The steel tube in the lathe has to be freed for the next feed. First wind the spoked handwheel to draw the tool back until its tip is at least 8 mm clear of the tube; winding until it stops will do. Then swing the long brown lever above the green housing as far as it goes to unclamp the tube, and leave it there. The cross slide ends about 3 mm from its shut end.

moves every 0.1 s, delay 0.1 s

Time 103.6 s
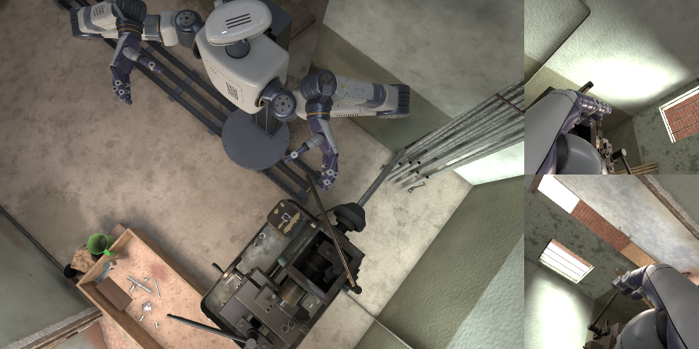C579 R419686344565507424424510436096t515488623i521606624m504606625r487607622l472604602e348732422 L527686284442514420419482556096t515512623i521394624m504394625r487393622l472396602e600722347

hold
B500500503
B500500512
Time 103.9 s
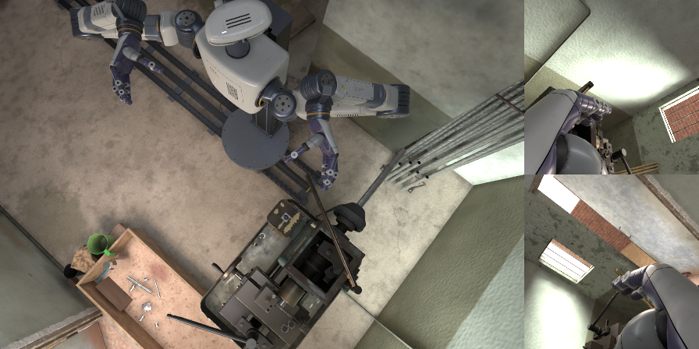C579 R419686344565507424424510435096t515488623i521606624m504606625r487607622l472604602e348732421 L527686285442514420419482556096t515512623i521394624m504394625r487393622l472396602e600722348

B500500525
B500500537
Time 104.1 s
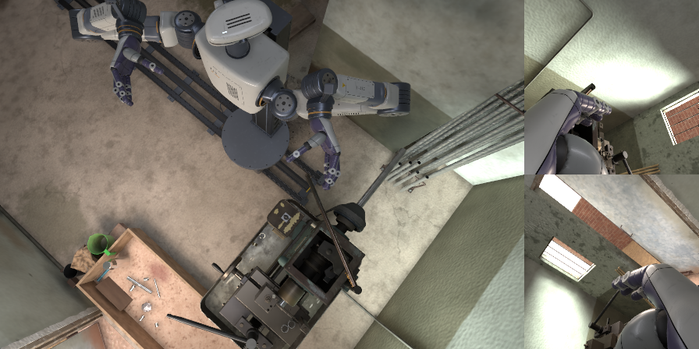C579 R420686342567507426426510434096t515488623i521606624m504606625r487607622l472604602e348732420 L529686285443514419418482554096t515512623i521394624m504394625r487393622l472396602e601722349

B500500548
B500500558
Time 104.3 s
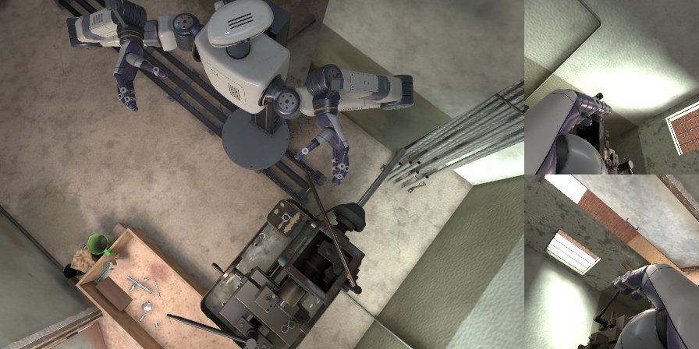C579 R424686339571507430430510430096t515488623i521606624m504606625r487607622l472604602e347732413 L536686288448514416415482549096t515512623i521394624m504394625r487393622l472396602e603722355

B500500566
B500500573
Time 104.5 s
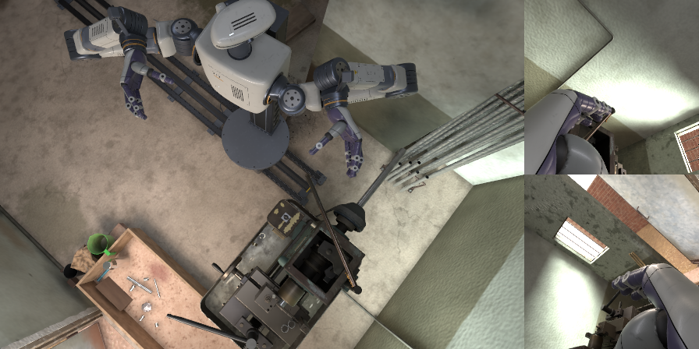C579 R432686332579507439438510422096t515488623i521606624m504606625r487607622l472604602e347732394 L549686295458514410410482539096t515512623i521394624m504394625r487393622l472396602e609722371

B500500577
B500500579
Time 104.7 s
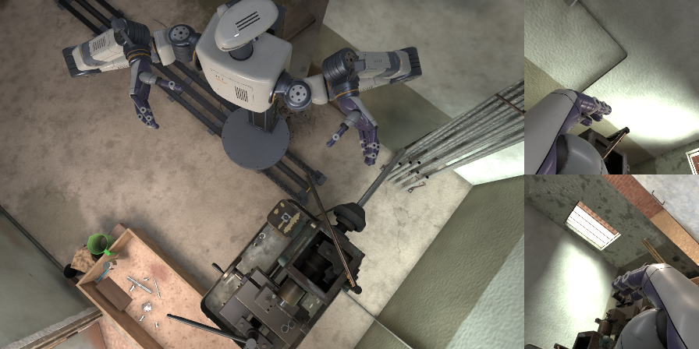C579 R438686327584507445445510417096t515488623i521606624m504606625r487607622l472604602e348732387 L558686300466514407407482532096t515512623i521394624m504394625r487393622l472396602e610722378

B500500580
B500500578
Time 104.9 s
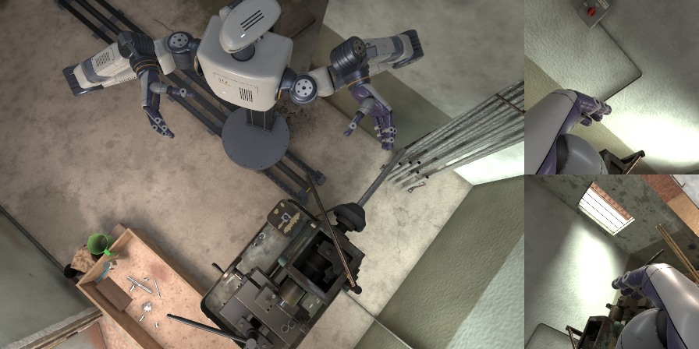C579 R447686322589507456455510411096t515488623i521606624m504606625r487607622l472604602e351732371 L570686309477514404404482520096t515512623i521394624m504394625r487393622l472396602e613722392

B500500575
B500500567
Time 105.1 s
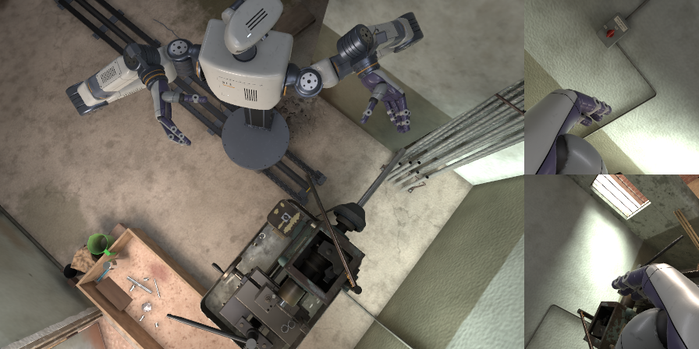C579 R457686318594507466466510407096t515488623i521606624m504606625r487607622l472604602e356732355 L580686319488514402402482509096t515512623i521394624m504394625r487393622l472396602e613722407

B500500561
B500500553
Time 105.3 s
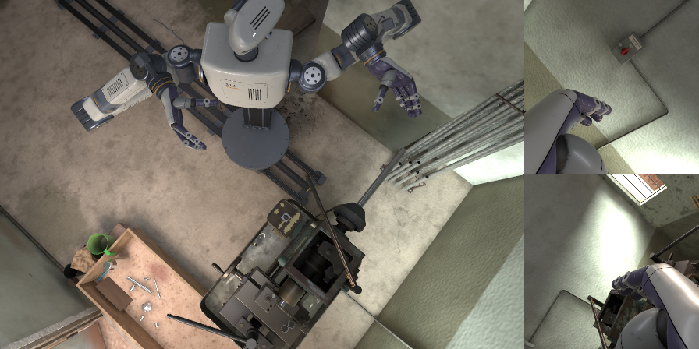C579 R465686316597507475475510404096t515488623i521606624m504606625r487607622l472604602e361732342 L588686329498514401402482500096t515512623i521394624m504394625r487393622l472396602e612722420

B500500542
B500500529
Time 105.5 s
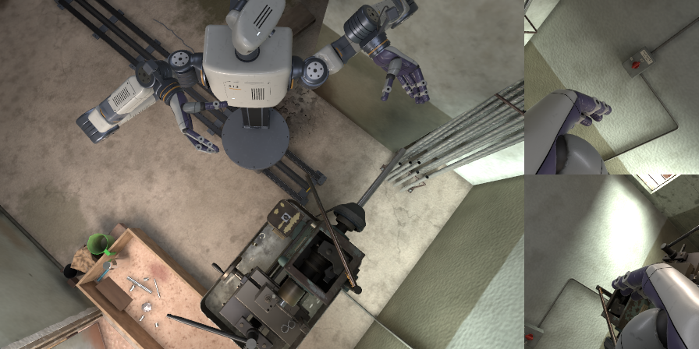C579 R472686314598507483482510402096t515488623i521606624m504606625r487607622l472604602e367732332 L593686337505514401402482492096t515512623i521394624m504394625r487393622l472396602e610722430

B500500517
hold
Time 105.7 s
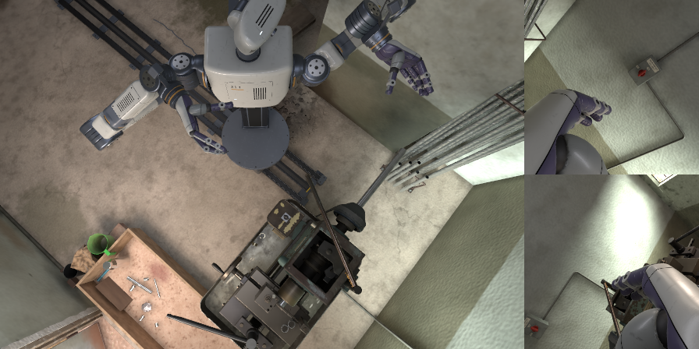C579 R475686314599507486486510402096t515488623i521606624m504606625r487607622l472604602e370732326 L595686341509514401402482489096t515512623i521394624m504394625r487393622l472396602e609722436

hold
hold
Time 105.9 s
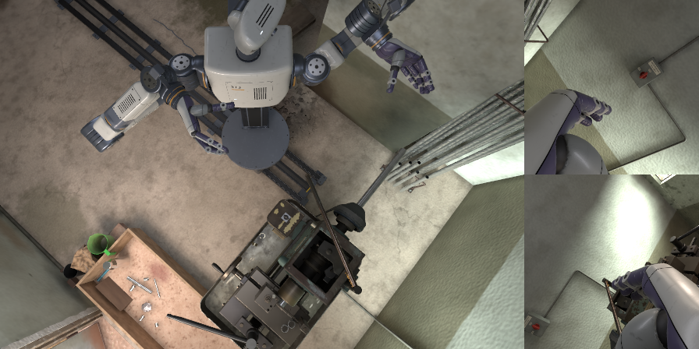C579 R476686314599507487486510401096t515488623i521606624m504606625r487607622l472604602e371732325 L596686341510514401402482488096t515512623i521394624m504394625r487393622l472396602e608722437

hold
hold
R497507492501502502500t500509501i500491501m500491500r500491500l500493504
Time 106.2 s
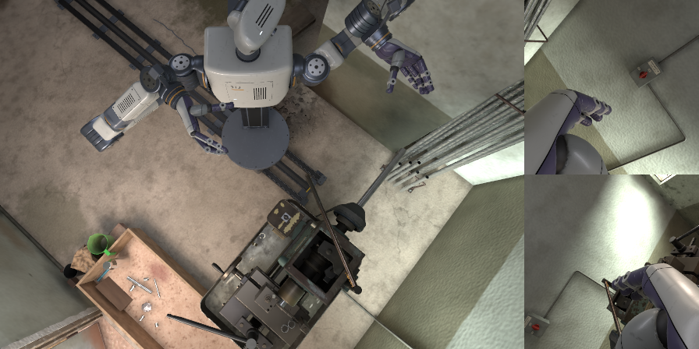C579 R476686314599507487486510401096t515488623i521606624m504606625r487607622l472604602e371732325 L595686341509514401402482488096t515512623i521394624m504394625r487393622l472396602e608722437

R492516482502503505500t500512501i500488501m500488500r500488500l500491505
R487526471503505508500t500513501i500487500m500488500r500488500l501491504
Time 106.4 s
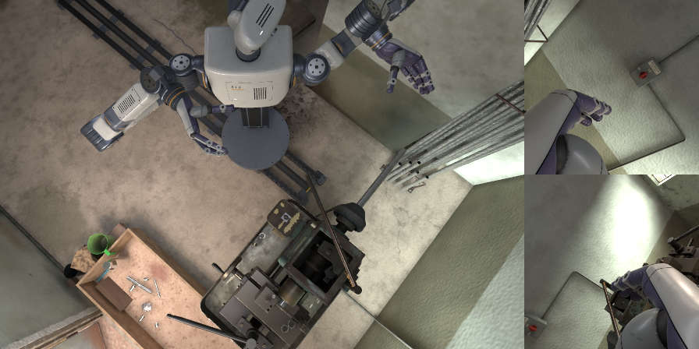C579 R475688312599509485484510402093t515493624i521600626m504601625r488601622l472601604e371733325 L596686341510514401402482488096t515512623i521394624m504394625r487393622l472396602e608722437

R485532466503506510500t500512500i500489500m500488500r500488500l501490504
R484535463503508511500t500512500i500488500m500488500r500488500l500492502
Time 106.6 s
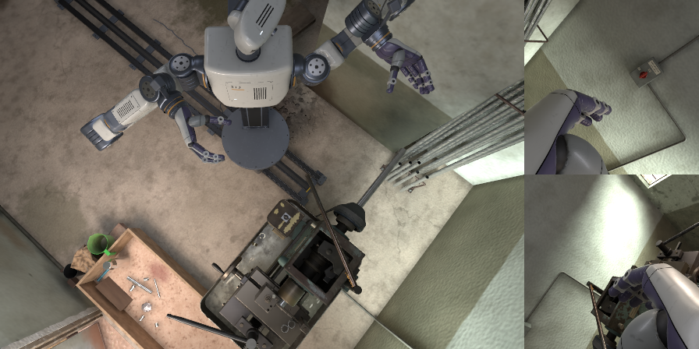C579 R472693305597515482480511403077t515501624i521591625m504594625r488594622l472594607e369736327 L596686341510514401402482488096t515512623i521394624m504394625r487393622l472396602e608722437

R485537463503508511500t500512500i500487500m500488500r500488500l500484502
R486537464503507511500t500512500i500488500m500488500r500488500
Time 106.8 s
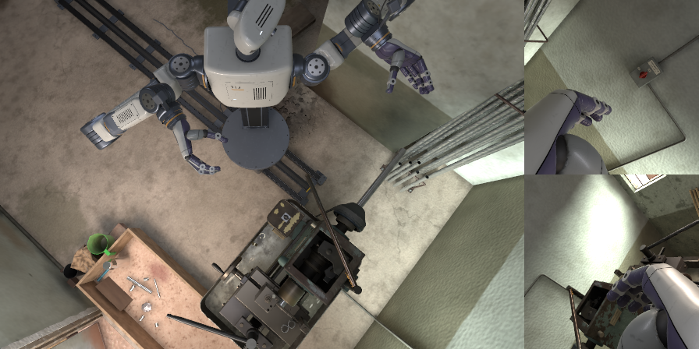C579 R469701297595523477474511404061t515509624i521584625m504585625r488585622l473588609e366739329 L595686341509514401402482488096t515512623i521394624m504394625r487393622l472396602e608722437

R486538464504507511500t500503500i500499500m500499500r500494500l500495500
R485538464504507511500t501515498i500494499m500496499r500495500l500498500
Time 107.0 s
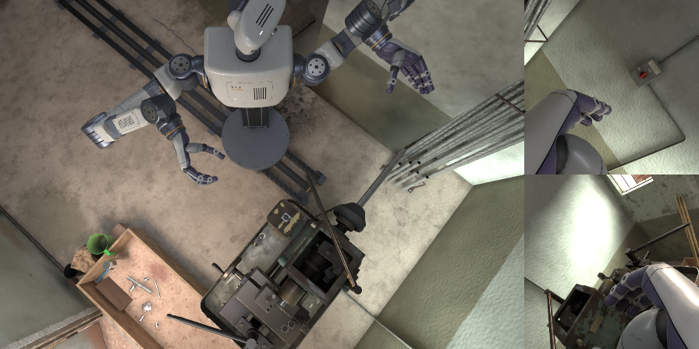C579 R466709290592531474469511406047t515516625i521576625m504578625r488578622l473578610e365743331 L596686341509514401402482488096t515512623i521394624m504394625r487393622l472396602e608722437

R485538465503508510500t500503500i500498500m500496500
R486539465503508510500m500498500
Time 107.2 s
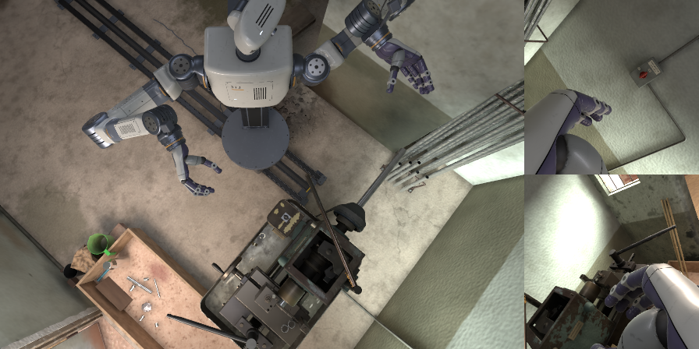C579 R463717282588538470464511408041t515521624i521575625m504578625r488576622l472578610e364745331 L595686341510514401402482488096t515512623i521394624m504394625r487393622l472396602e608722437

R487539466503507510500t501512497i500492499m500495499
R487540466503507510500t500498500i500500501m500499500
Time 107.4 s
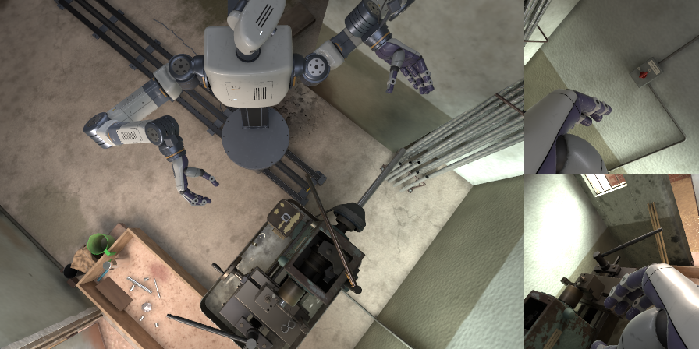C579 R460726275583545467458511410040t515521624i521574625m504576625r488575622l472577610e364748332 L595686341510514401402482488096t515512623i521394624m504394625r487393622l472396602e608722437

R487540466503507510500i500502500
R487540467503506510500
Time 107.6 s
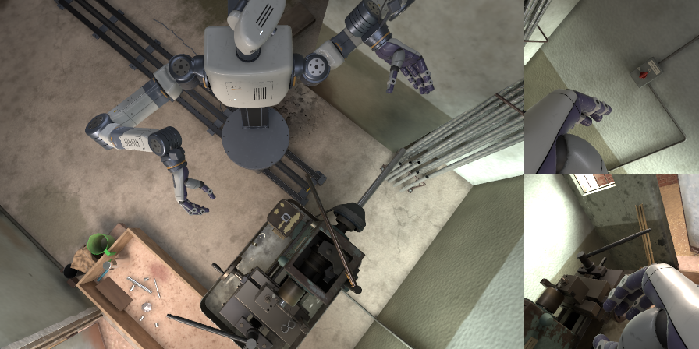C579 R457734268578551464453509412033t516525623i521572626m504574625r488575622l472577610e364750332 L596686341510514401402482488096t515512623i521394624m504394625r487393622l472396602e608722437

R487542467503506510500
R487541467503507510500
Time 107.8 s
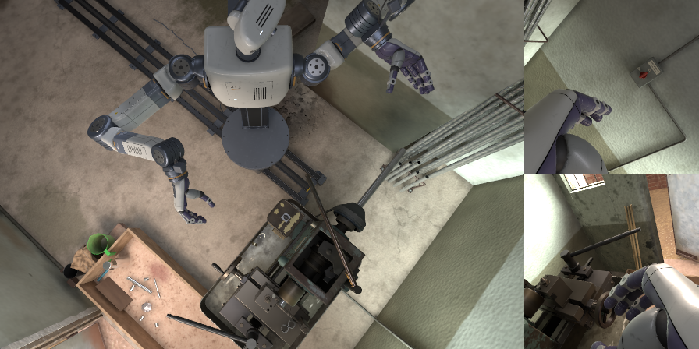C579 R454743261573557462449508414040t515520624i521574625m504575625r488575622l472577610e365752331 L595686341510514401402482488096t515512623i521394624m504394625r487393622l472396602e608722437

R487542468503507509500
R488542468503507509500
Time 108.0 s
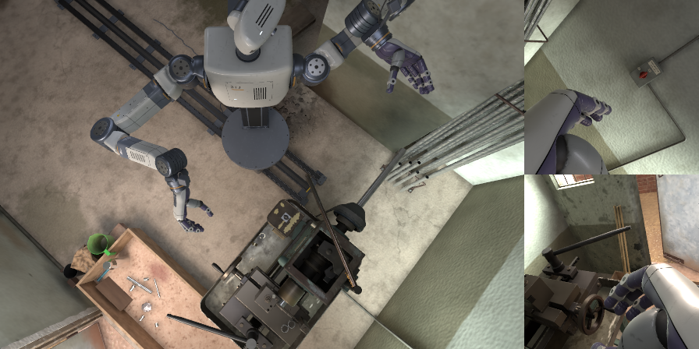C579 R451751254567563460445506417041t515519624i521574625m504575625r488575622l472577610e366755330 L595686341510514401402482488096t515512623i521394624m504394625r487393622l472396602e608722437

R488542469503506509500
R490536473502506508500
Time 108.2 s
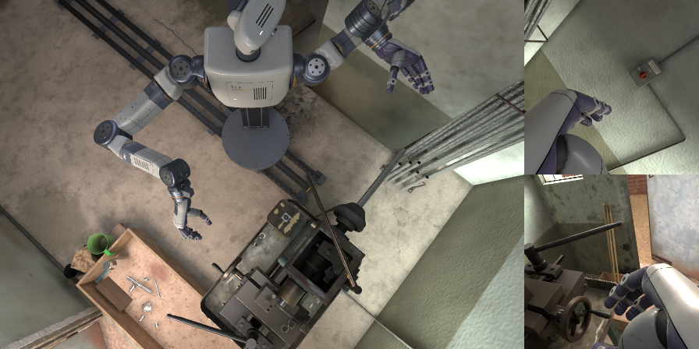C579 R448760248561568459441504419041t515519624i521575625m504575625r488575622l472577610e367757329 L595686341510514401402482488096t515512623i521394624m504394625r487393622l472396602e608722437

R492530478502505507500
R494522484501504505500
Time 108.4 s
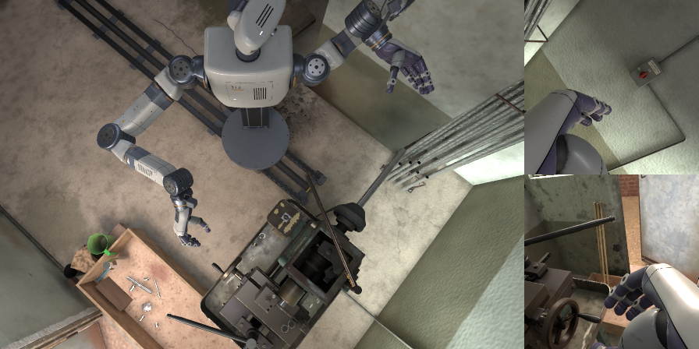C579 R446769241554572458437501422041t515519624i521575625m504575625r488575622l472577610e370760327 L595686341510514401402482488096t515512623i521394624m504394625r487393622l472396602e608722437

R495516489501502503500
R497508494500501502500
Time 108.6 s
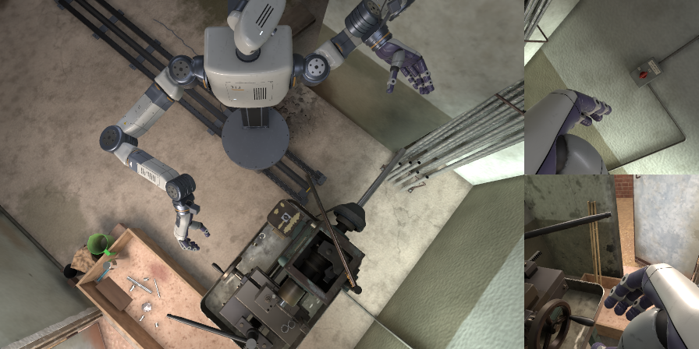C579 R445772239552574457436501423041t515519624i521575625m504575625r488575622l472577610e371760326 L596686341510514401402482488096t515512623i521394624m504394625r487393622l472396602e608722437

hold
hold
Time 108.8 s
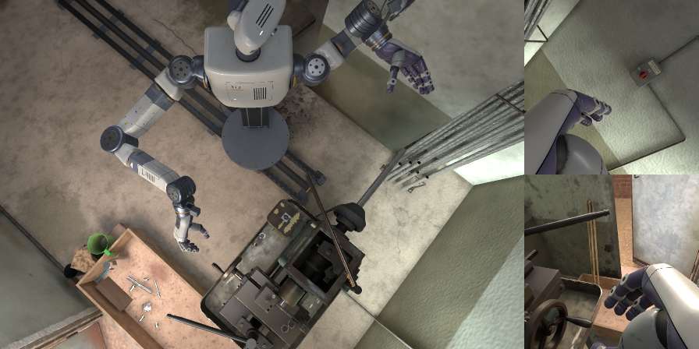C579 R444773238551574457436500423041t515519624i521575625m504575625r488575622l472577610e371761326 L595686341510514401402482488096t515512623i521394624m504394625r487393622l472396602e608722437

hold
R503508494500501502500
